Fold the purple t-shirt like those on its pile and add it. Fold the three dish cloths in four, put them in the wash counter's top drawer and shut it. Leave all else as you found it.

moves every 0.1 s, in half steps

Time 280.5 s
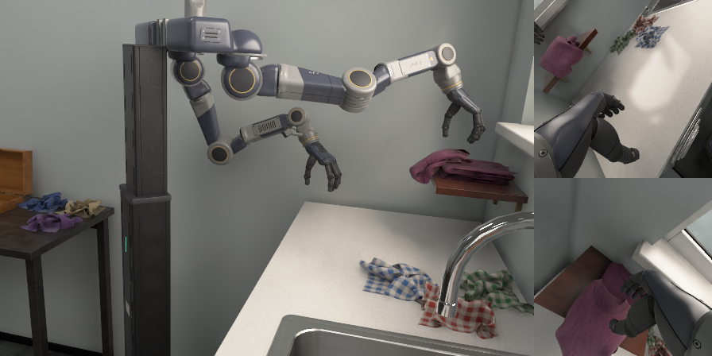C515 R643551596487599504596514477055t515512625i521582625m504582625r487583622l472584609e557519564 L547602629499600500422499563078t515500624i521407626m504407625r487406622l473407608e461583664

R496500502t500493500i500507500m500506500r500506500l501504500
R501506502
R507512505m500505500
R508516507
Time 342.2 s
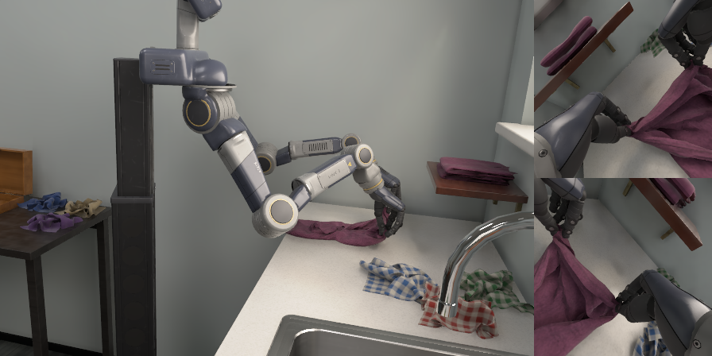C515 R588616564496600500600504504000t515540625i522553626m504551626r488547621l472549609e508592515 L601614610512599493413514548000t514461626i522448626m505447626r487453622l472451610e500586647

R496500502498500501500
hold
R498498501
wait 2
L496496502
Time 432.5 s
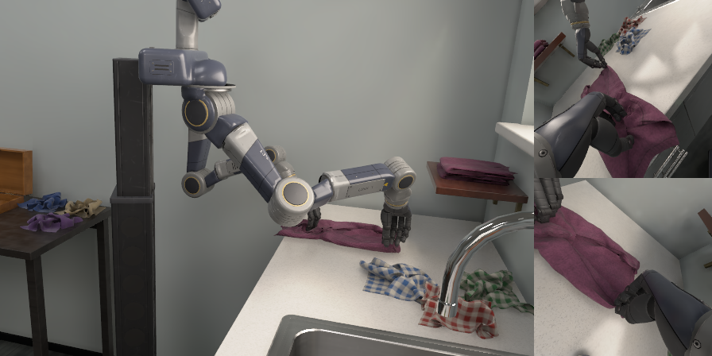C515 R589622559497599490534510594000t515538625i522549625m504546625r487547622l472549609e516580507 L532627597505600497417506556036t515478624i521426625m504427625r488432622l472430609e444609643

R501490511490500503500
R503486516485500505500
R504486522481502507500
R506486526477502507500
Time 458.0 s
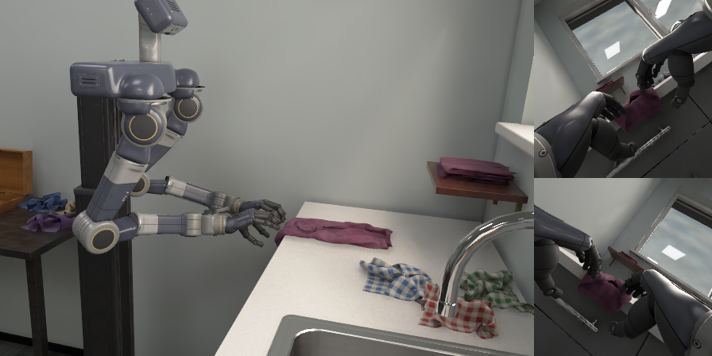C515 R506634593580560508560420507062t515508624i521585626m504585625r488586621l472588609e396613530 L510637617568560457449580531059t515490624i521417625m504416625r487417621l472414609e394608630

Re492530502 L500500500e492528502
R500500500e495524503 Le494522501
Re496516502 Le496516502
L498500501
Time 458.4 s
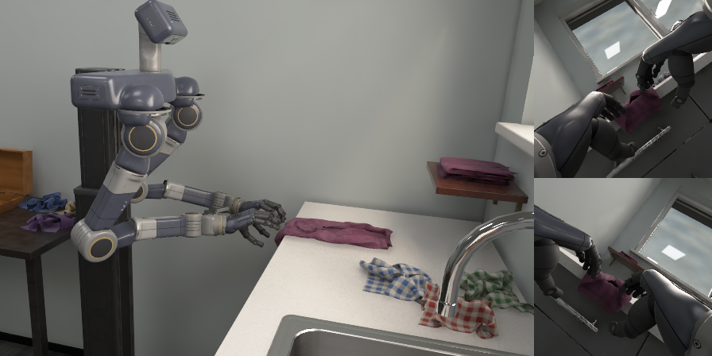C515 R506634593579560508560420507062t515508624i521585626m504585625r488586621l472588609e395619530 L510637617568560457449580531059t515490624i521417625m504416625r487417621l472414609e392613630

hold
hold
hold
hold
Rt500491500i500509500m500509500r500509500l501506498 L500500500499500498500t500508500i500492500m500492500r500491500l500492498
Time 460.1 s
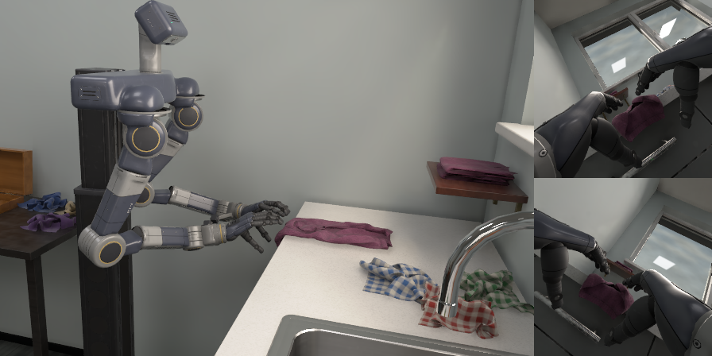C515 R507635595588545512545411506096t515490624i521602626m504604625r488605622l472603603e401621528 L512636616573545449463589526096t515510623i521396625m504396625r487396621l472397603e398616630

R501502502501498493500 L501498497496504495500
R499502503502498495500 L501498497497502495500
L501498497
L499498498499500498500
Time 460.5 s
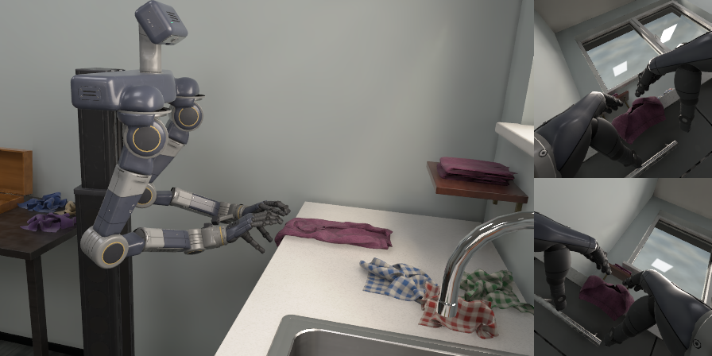C515 R508635595590542513542409506096t515490624i521602626m504604625r488605622l472603603e402621528 L513635615573542447466591525096t515510623i521396625m504396625r487396621l472397603e399617631

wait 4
L498500501
R498500501
L498500501
hold
hold
R502500499 L502500499
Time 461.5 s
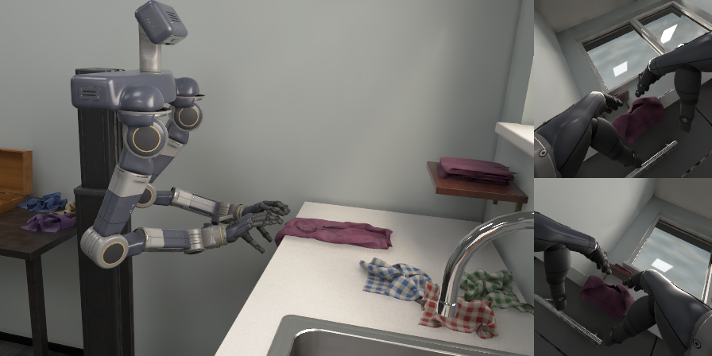C515 R508635595590542513542409506096t515490624i521602626m504604625r488605622l472603603e402621528 L513635615573542447466591525096t515510623i521396625m504396625r487396621l472397603e399617631

R505500497 L505500497
R507500496 L507500496
R509500496 L508500498
R510502497 L510500497
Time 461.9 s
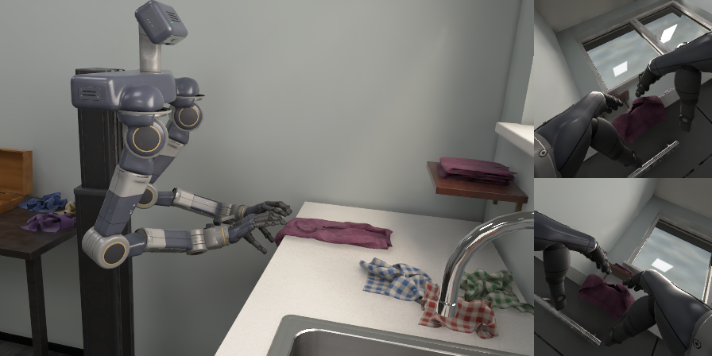C515 R510636595590542513542409506096t515490624i521602626m504604625r487605622l472603603e403622528 L515636615573542447466591525096t515510623i521396625m504396625r487396621l472397603e400617631

R510502497 L510502497
R509500496 L510502497
R509500496499502498500 L509500496
R510500497 L509498496
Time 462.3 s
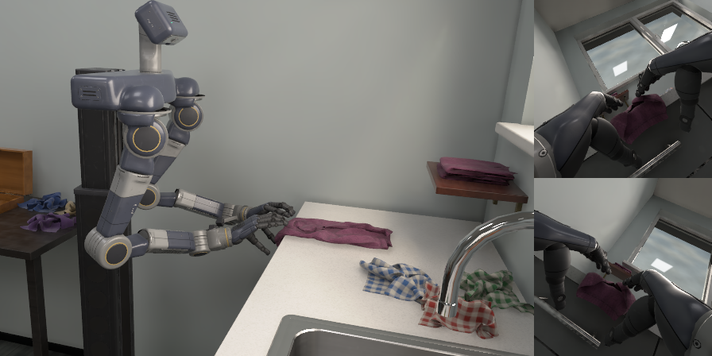C515 R512636594590542512541409506096t515490624i521602626m504604625r488605622l472603603e404622529 L517636614573542447466591525096t515510623i521396625m504396625r487396621l472397603e402618632

R510500497 L510498497
R510500497 L508500498
R508500498 L508500498
R509500496 L510500497
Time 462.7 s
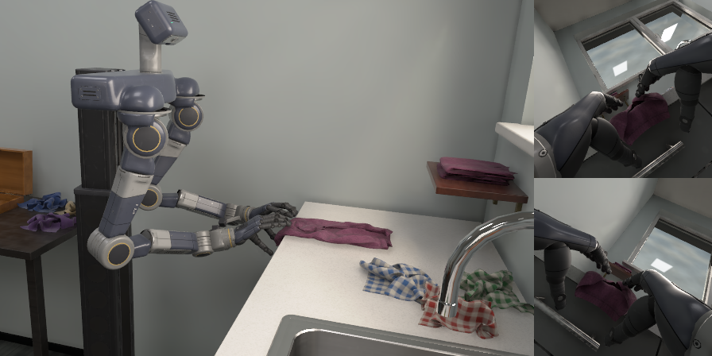C515 R514636594590542512542409506096t515490624i521602626m504604625r488605622l472603603e406623529 L520636614573542447466591525096t515510623i521396625m504396625r487396621l472397603e404619633

R509498496 L510500497
R510498497 L509498496
R510498497 L509498496
R509498496 L508500498
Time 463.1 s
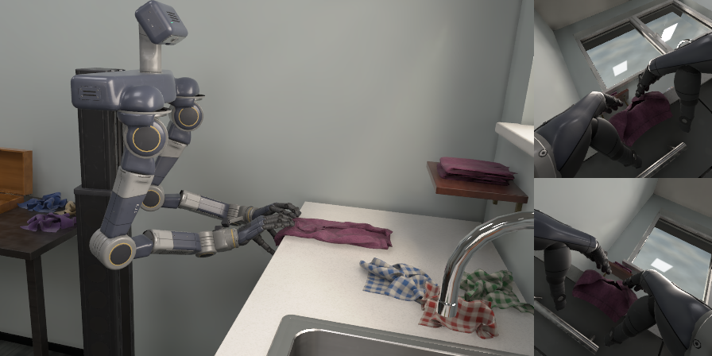C515 R517636593590542512541409506096t515490624i521602626m504604625r488605622l472603603e407623530 L522636613573542447466591525096t515510623i521396625m504396625r487396621l472397603e406620634

R507500496 L508500498
R508500498 L510498497
R510498497 L510498497
R510498497 L509498496
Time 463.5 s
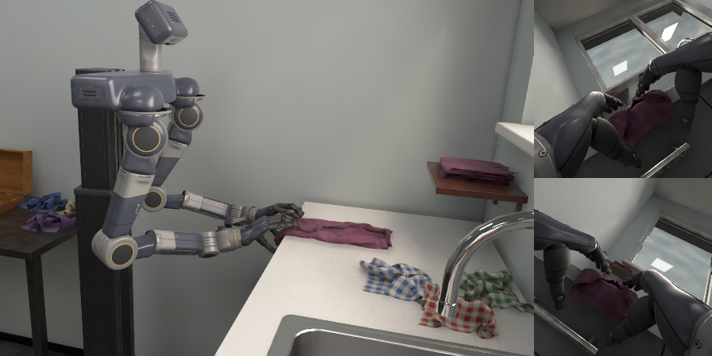C515 R519636592590542512542409506096t515490624i521602626m504604625r488605622l472603603e408623530 L524636613573542447466591525096t515510623i521396625m504396625r487396621l472397603e407621634

R510498497 L509498496
R509498496 L510498497
R509498496 L510498497
R508498498 L508498498
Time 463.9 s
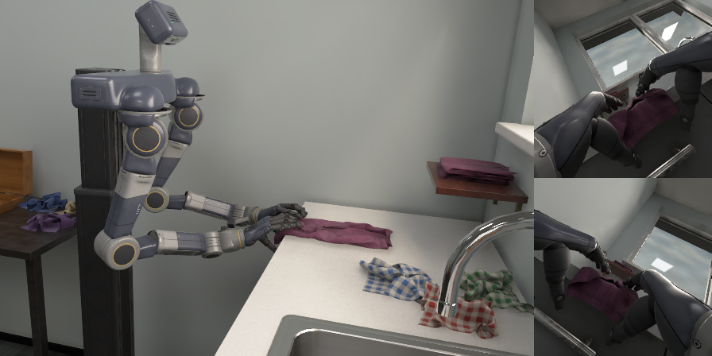C515 R522636591590542512541409506096t515490624i521602626m504604625r488605622l472603603e409624531 L527636612573542447466591525096t515510623i521396625m504396625r487396621l472397603e409622635

R506498499 L505498497
R502500499
hold
hold
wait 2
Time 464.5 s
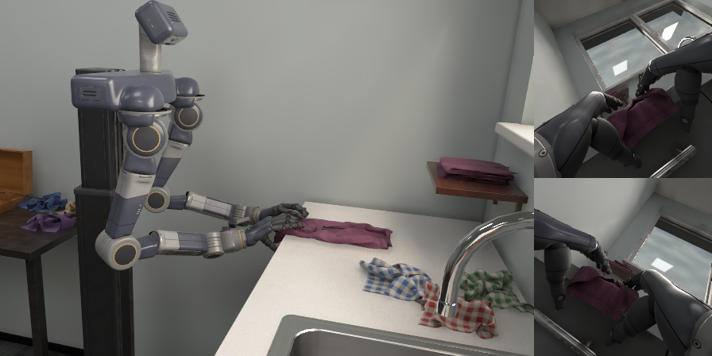C515 R523636591590542512541409506096t515490624i521602626m504604625r488605622l472603603e410624531 L528636612573542447466591525096t515510623i521396625m504396625r487396621l472397603e410622636

hold
R498496501 L497498499
R499494503 L498494496
R499488507 L496488493
R500484509501498502500 L494484492500502500500
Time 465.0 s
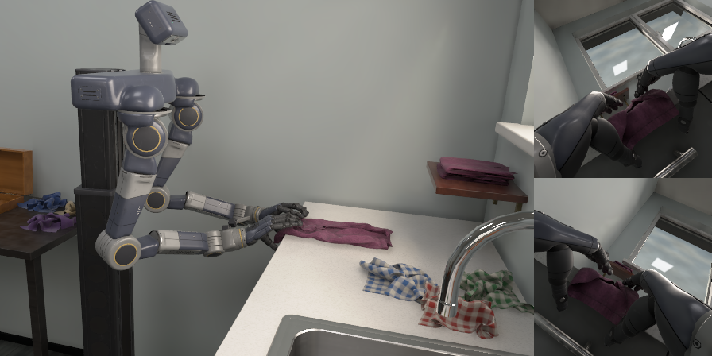C515 R523635592590542512541409506096t515490624i521602626m504604625r488605622l472603603e410624531 L527635611573542447466591525096t515510623i521396625m504396625r487396621l472397603e410622636

R497482508 L493482495
R494480505 L492480497
R490478503 L488478499
R487476502 L487478502
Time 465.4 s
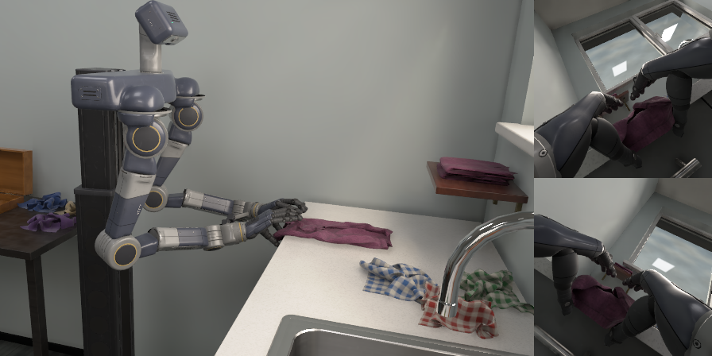C515 R522630594590543513542410506096t515490624i521602626m504604625r488605622l472603603e409624531 L526631610573542446466591525096t515510623i521396625m504396625r487396621l472397603e408621635

R486480503 L488478503
R487480504 L488480503
R487480502 L487480504
R487480500 L485480505
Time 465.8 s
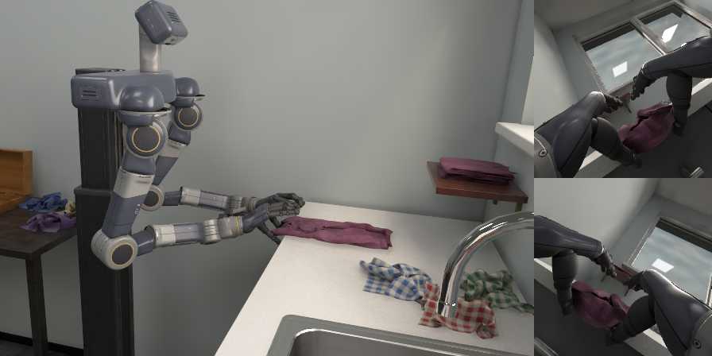C515 R519626594589543513542410506096t515490624i521602626m504604625r488605622l472603603e407623530 L524626611573542446466591525096t515510623i521396625m504396625r487396621l472397603e405620634

R485480501 L485482505
R485482501 L487482504
R486482498 L489480505
R488484499 L492484506
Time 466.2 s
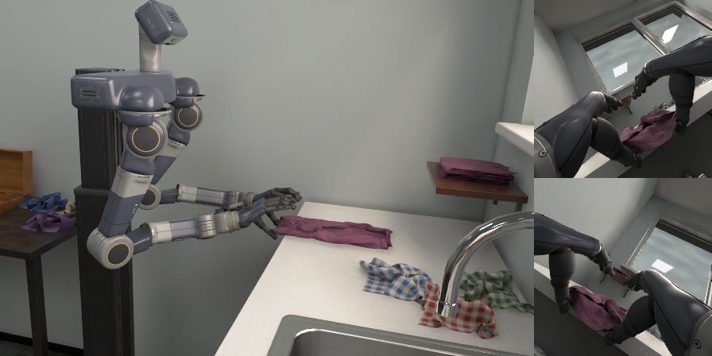C515 R516622594590543513542410506096t515490624i521602626m504604625r488605622l472603603e405622530 L521622612573542446466591525096t515510623i521396625m504396625r487396621l472397603e403619634

R491488500 L493488504
R495492498 L495492503
hold
hold
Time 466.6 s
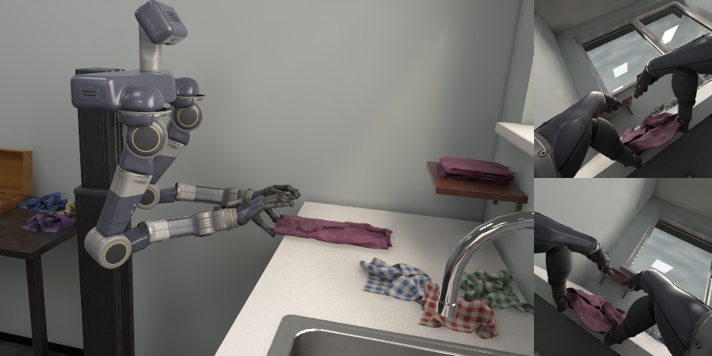C515 R515620594590543513542410506096t515490624i521602626m504604625r488605622l472603603e404622529 L520621613573542446466591525096t515510623i521396625m504396625r487396621l472397603e402619633

hold
R497502499t500508501i500497500m500495500r500495500l500498501 L498500501t500492501i500507501m500505500r500505500l500503502
R497504499i500497500 L498504501501500502500
R497504499i500499499m500495500r500495500 L498506501t500493501i500505500m500505500r500505500l500503502
R497504499t500504500m500495500r500495500 L498504501t500495500i500504500m500505500r500505500l500503501
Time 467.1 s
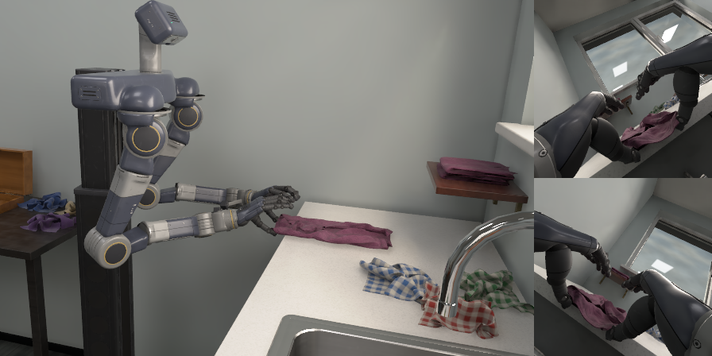C515 R515621594590543513542410506085t515497625i521595627m504599625r488600622l472601604e404622529 L520621613573543446465590525086t515502624i521403626m504401625r487401621l472400605e402619633

R497504499t500504500i500504498m500495500r500495500 L496504502t500496500i500504500m500505500r500505500l500503502
R497504499t500504500i500506498m500495500r500495500l500503498e493500504 L496504502t500496500i500504500m500505500r500505500l500505502
R495504498501500502500t500504500i500509498m500495500r500495500 L498504501t500495500i500504500m500505500r500505500l500505502
R496506497t500504500m500495500r500495500 L498504501501500502500i500504500m500505500r500505500l500502501
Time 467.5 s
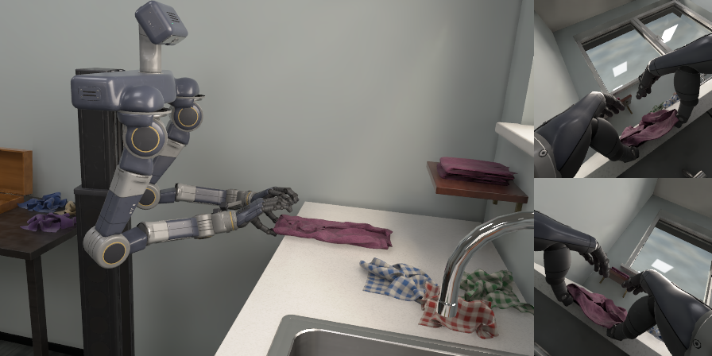C515 R515622593589543513543410506078t515502625i521597627m504593625r488593622l472603603e403622530 L520623613573543446465590526075t515497625i521408626m504407625r487407621l472406607e402619633

R497506499t500504500m500495500r500495500 L498504501t500496500i500504500m500505500r500505500l500506502
R497506499t500504500m500495500r500495500 L498506501t500496500i500504500m500505500r500505500l500508501
R497504499t500504500m500495500r500495500 L498506501t500496500i500504500m500505500r500505500l500506501
R497504499t500504500m500495500r500495500 L497504504t500496500i500504500m500505500r500505500l500505500
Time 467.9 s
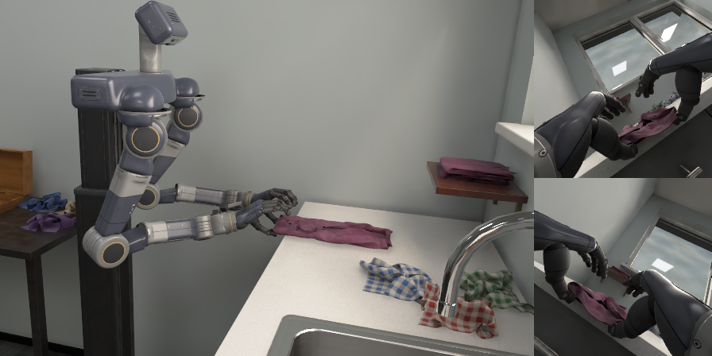C515 R515624593589543513543410506073t515507625i521602625m504587625r488587622l472604602e403622529 L520624613572544446465590526064t515492624i521413626m504413625r487414621l472415609e402619633

R496506497498500501500t500504500m500495500r500495500 L497504504t500496500i500504500m500505500r500505500l500505500
R496506497t500503500m500495500r500495500 L498506501501498502500t500496500i500504500m500505500r500505500
R497504499t500503500m500495500r500495500 L498504501t500496500i500504500m500505500r500505500l500504500
R497504499501500502500t500503500m500495500r500495500 L498504501t500496500i500505500m500505500r500505500l500505500
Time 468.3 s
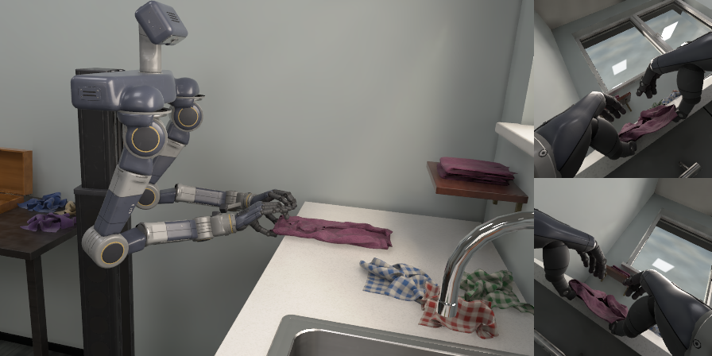C515 R514625593589544513543410506066t515511625i521602625m504580625r488580622l472604602e402622529 L520625614572545447464589526054t515488624i521418626m504420625r487420621l472420609e402619633

R497504499t500503500m500495500r500495500 L498506501t500496500i500505500m500505500r500505500l500505500
R497504499t500503500m500495500r500495500 L498504501t500496500i500505500m500505500r500505500l500505500
R497506499t500503500m500495500r500495500 L496504502t500496500i500506500m500505500r500505500l500505500
R496506497m500495500r500495500 L496504502501500502500t500496500i500506500m500505500r500505500l500505500
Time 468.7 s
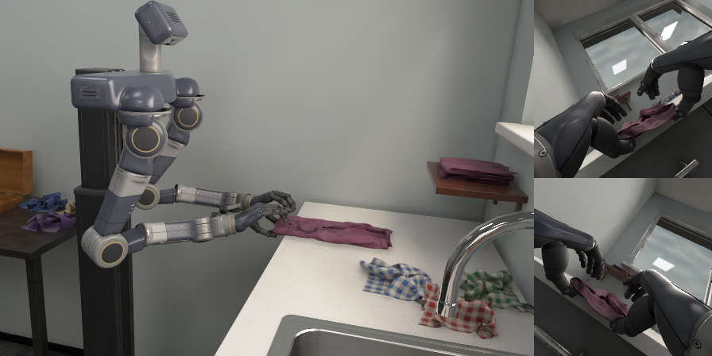C515 R514626593589545513544410506059t515514625i521602625m504574625r488574622l472604602e402622529 L519626614572545447464589526043t515483624i521425626m504426625r487426621l472427609e402619633

R496504497t500503500m500495500r500495500 L498504501t500496500i500506500m500505500r500505500l500505500
R497504499m500495500r500495500 L498504501t500495500i500506500m500505500r500505500l500505500
R497504499t500502500m500495500r500495500 L498506501t500495500i500506500m500505500r500505500l500505500
R497504499499500503500t500503500m500495500r500495500 L498506501t500495500i500506500m500505500r500505500l500505500
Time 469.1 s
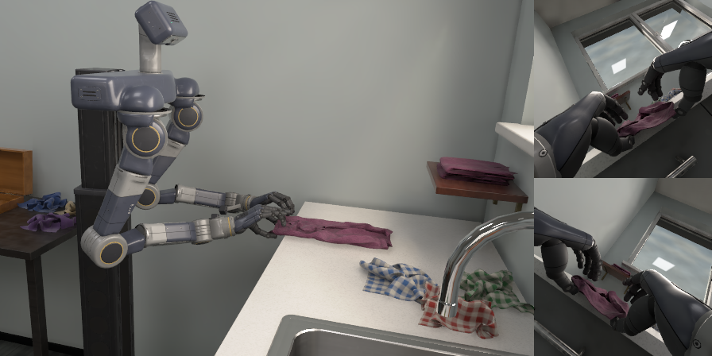C515 R514627592589545513544410506053t515517625i521602625m504568625r488568622l472604602e402622529 L519628615572546447463589526030t515478625i521433626m504432625r487433621l472433609e402619633

R497506499m500495500r500495500 L498504501t500495500i500506500m500505500r500505500l501506500
R497504499t500503500m500495500r500495500 L496504502t500495500i500506500m500505500r500505500l501506500
R496504497t500503500m500495500r500495500 L496504502501500502500t500495500i500506500m500505500r500505500l500506500
R496506497t500503500m500495500r500495500 L498504501t500494500i500506500m500505500r500505500l500505500
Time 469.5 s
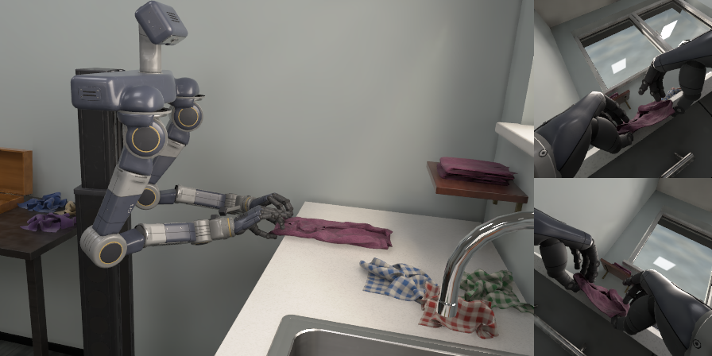C515 R513629592588546513545411506047t515520625i521602625m504561625r488561622l472604602e401621529 L519629615572546448462589526018t515472625i521440626m504439625r487439622l473441609e402619633

R497506499t500503500m500495500r500495500 L498504501t500494500i500507500m500505500r500505500l500505500
R497506499t500503500m500495500r500495500 L498506501t500494500i500507500m500505500r500505500l500506500
R497504499t500503500m500495500r500495500 L499506503t500494500i500507499m500505500r500505500l500506500
R497504499501500502500t500503500m500495500r500495500 L498504501503500501500t500494500i500508498m500506500r500505500l500506500
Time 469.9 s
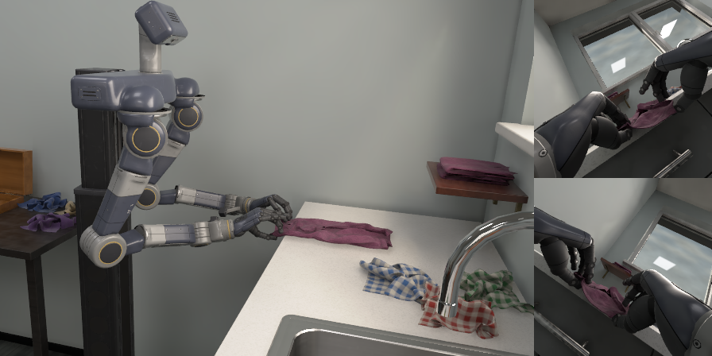C515 R513630592588546513545411506040t515524625i521602625m504555626r488555622l472604602e401621528 L519630615571546448462589527004t515465625i521448626m504445626r487445622l472448610e402619633

R497504499t500504500m500494500r500495500 L498504501t500494499m500506499r500505500
R497504499t500504500m500494500r500495500 L498504501t500493499m500506499r500505500
Rt500504500m500495500r500495500 Lt500495499i500503499m500502499r500505500
Rt500504500 L498500501t501480493i499510496m500505497
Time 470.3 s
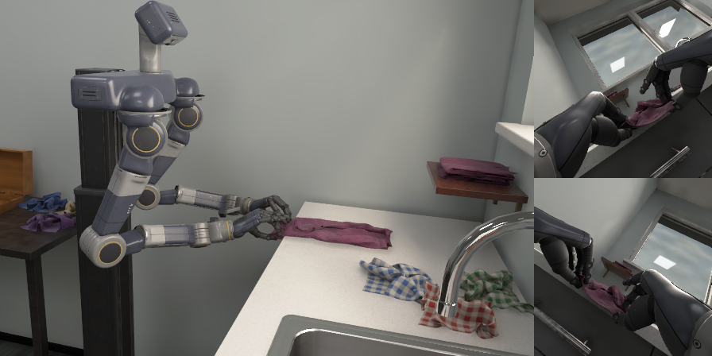C515 R513631592588546513546411506033t515528625i521602625m504548626r488549622l472604602e401621528 L519631615571547448462588528000t515464626i522450626m504448626r487451622l472451609e402619633

Rt500504499m500498499 Lt503466484i497518491m501510494
Rt500504499 Lt505457476i496524488m501513493
Rt500503500 Li496523488
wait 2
Rt499504500
hold
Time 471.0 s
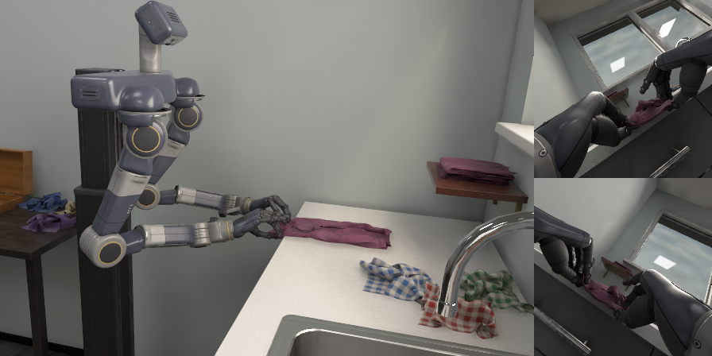C515 R513631592588546513546411506027t515533625i521602625m504548626r488547622l472604602e401621528 L519631616571547448462588528000t515462625i521450626m505449626r487453622l472451609e402619633

Rt500505500
Rt500505499
Rt500506499
Rt500506499
hold
Rt500505499
Rt499506499
hold
Rt500504498i500501500r499510501
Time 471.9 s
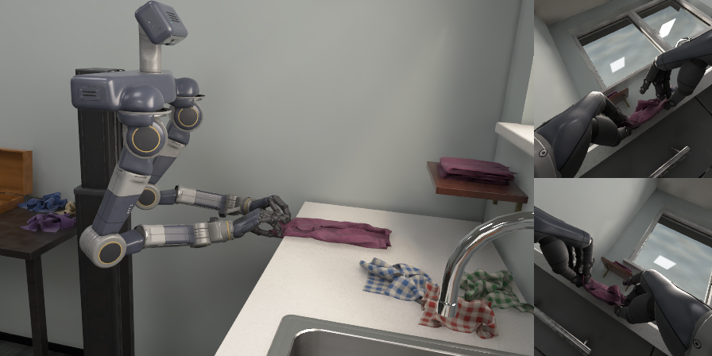C515 R513631592588546513546411506024t515537625i521602625m504550627r488547622l472604602e401621528 L519631616571547448462588528000t515462625i521450626m505449626r487453622l472451609e402619633

Rt502520492i500490502m501492496r500522500l500500501
Rt504534483i500481503m501488493l500499501
Rt504538478i499478503m501485492
Rt501528483
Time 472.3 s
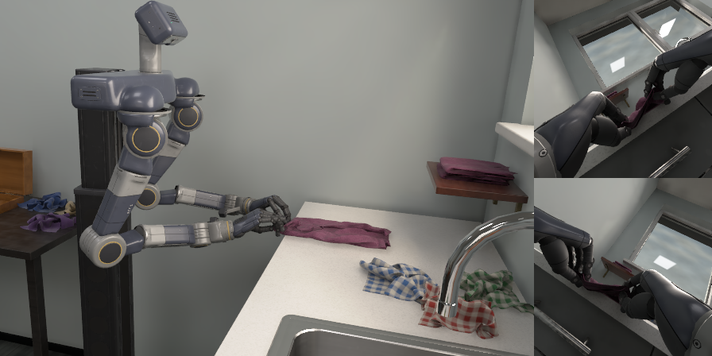C515 R513631592588546513546411506000t522567611i520583629m505540622r488568622l472603603e401621528 L519631616571547448462588528000t515462625i521450626m505449626r487453622l472451609e402619633

Rt498510494m500493496
Rt498504497i500494500
hold
Rt498505497i500493500
hold
hold
Rr500499500
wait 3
Rt497499500i500493500m500502500r500501500l500497502
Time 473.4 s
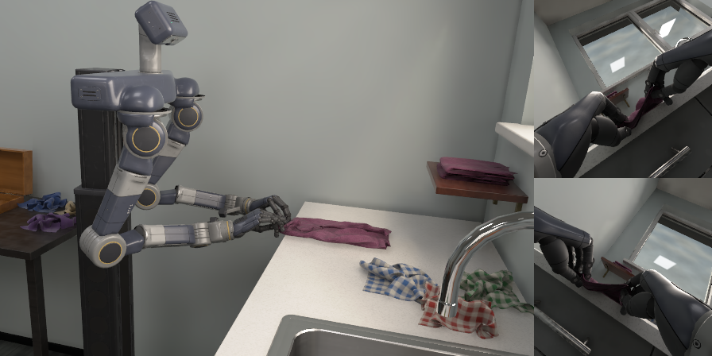C515 R513631592588546513546411506000t522568611i520583629m505539621r488568622l472603603e401621528 L519631616571547448462588528000t515462625i521450626m505449626r487453622l472451609e402619633

Rt495480509i500491499m499515504r500503500l500486505
Rt494463512i501492498m499527505r500504500l500476506
Rt494458512i501494497m499531505r500504500
Rt495462506i501497498m500523501
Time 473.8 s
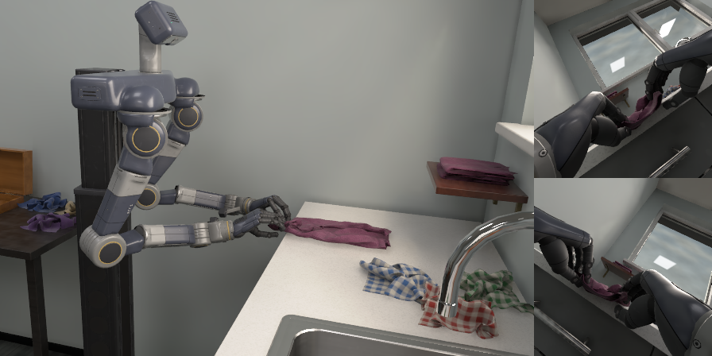C515 R513631592588546513546411506024t516531624i521574626m504567625r488572622l472580609e401621528 L519631616571547448462588528000t515462625i521450626m505449626r487453622l472451609e402619633

Rt498482502i500498499m500511500l501494500
Rt499494500m500503500
Rt500501500
R500498500l500499500
R500496500498500501500
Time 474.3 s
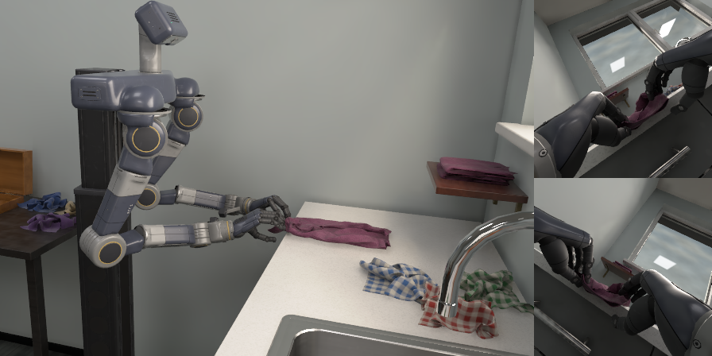C515 R513631592588546513546411506037t515520624i521573626m504573625r488573622l473575609e401621528 L519631616571547448462588528000t515462625i521450626m505449626r487453622l472451609e402619633

R501494502
R501494502
R501494502
R500494500
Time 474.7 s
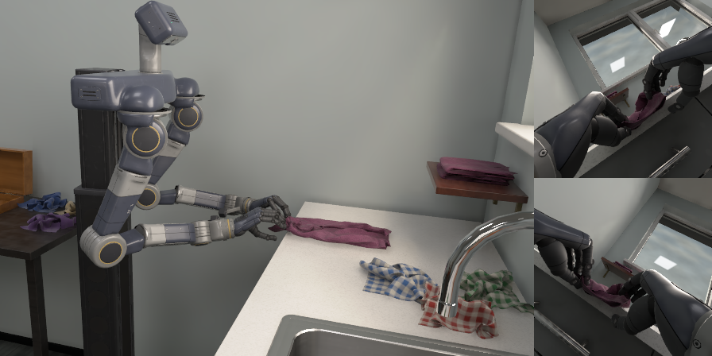C515 R513630592587547512546412507037t515521624i521573626m504572625r488573622l473575609e401621529 L519631616571547448462588528000t515462625i521450626m505449626r487453622l472451609e402619633

R500494500
R501494502
R501494502
R501494502
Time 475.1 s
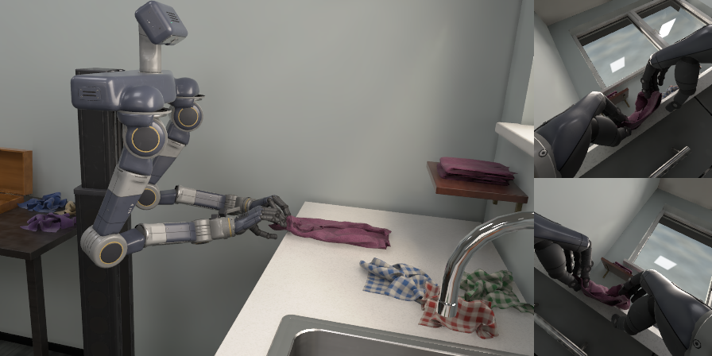C515 R514629592587547512546412507037t515521624i521573626m504573625r488573622l473575609e401621529 L519631616571547448462588528000t515462625i521450626m505449626r487453622l472451609e402619633

hold
R500496500
hold
hold
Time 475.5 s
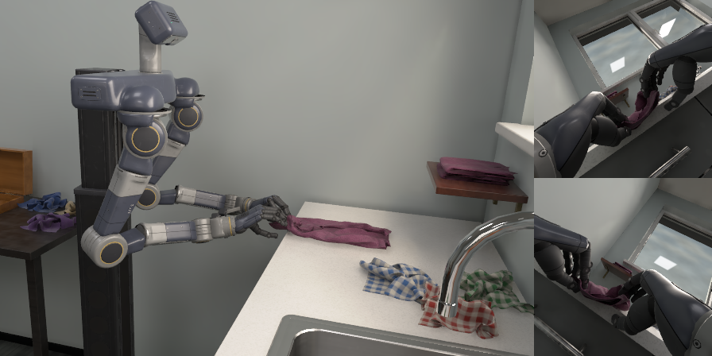C515 R514628592587547512546412507037t515521624i521573626m504573625r488573622l473575609e402622529 L519631616571547448462588528000t515462625i521450626m505449626r487453622l472451609e402619633

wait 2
Rt500505500i500494500m500496500r500494500l500495500
R498500501
Rt500505500i500494500m500496500r500494500l500495500
Rt500504500i500494500m500496500r500494500l500495500
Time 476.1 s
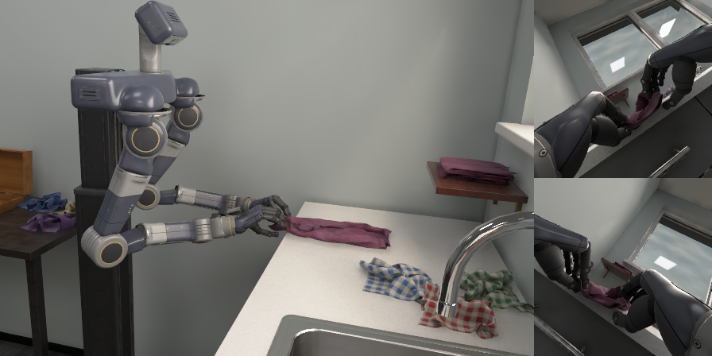C515 R514628593587547512546412507026t515526624i521566626m504568625r488566622l473569609e402622529 L519631616571547448462588528000t515462625i521450626m505449626r487453622l472451609e402619633

Rt500504500i500494500m500496500r500494500l500495500
Rt500504500i500494500m500496500r500494500l500495500
Rt500504500i500494500m500496500r500494500l500495500
Rt500504500i500494500m500496500r500494500l500495500
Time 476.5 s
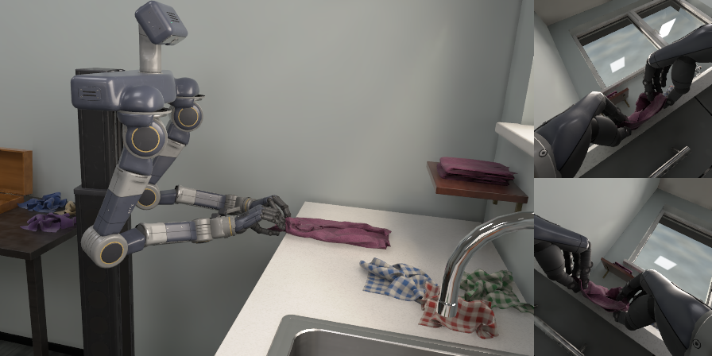C515 R514628593587547512546412507015t515531624i521559626m504563625r488558622l472563609e402622529 L519631616571547448462588528000t515462625i521450626m505449626r487453622l472451609e402619633

Rt500505500i500493499m500496500r500494500l500495500
Rt500505500i500493499m500496500r500494500l500495500
Rt500505500i500494500m500496500r500494499l500495500
Rt500505500i500496500m500496500r500494499l500495500
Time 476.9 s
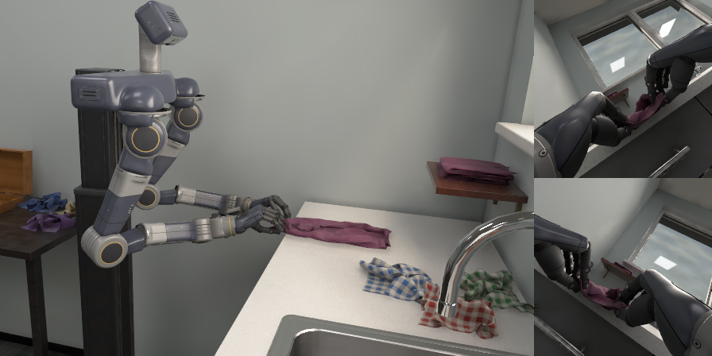C515 R514628593587547512546412507004t515536625i521552626m504558625r488551622l472556609e402622529 L519631616571547448462588528000t515462625i521450626m505449626r487453622l472451609e402619633

Rt500505500i500495499m500496500r500495500l500495500
Rt500506499m500495500l500494500
Rt500507499m500495500l500495500
Rt500506500m500495500
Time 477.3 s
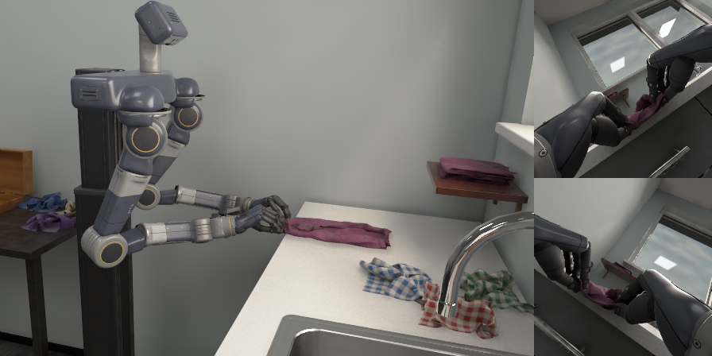C515 R514628592587547512546412507000t515537625i522551626m504552625r488547622l472550609e402622529 L519631616571547448462588528000t515462625i521450626m505449626r487453622l472451609e402619633

Rt500503499i499497499m500495500
Rt500505499m500497500
Rt501518494i499490497m500496498
Rt504533485i498483492m501493495
